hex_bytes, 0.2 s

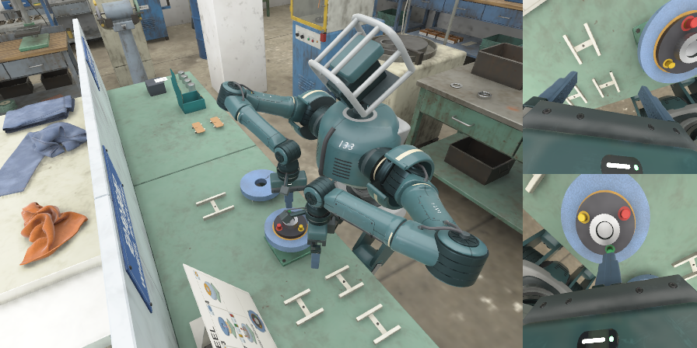R 42 752 750, 1 100 -2, -100 1 -5, 0. L 106 734 558, 0 100 -1, 16 1 99, 110. Base. Camera 912, -4 63 77, 100 6 0

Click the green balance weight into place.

7AF8427F4800800800A2E800800800800800800000800800800
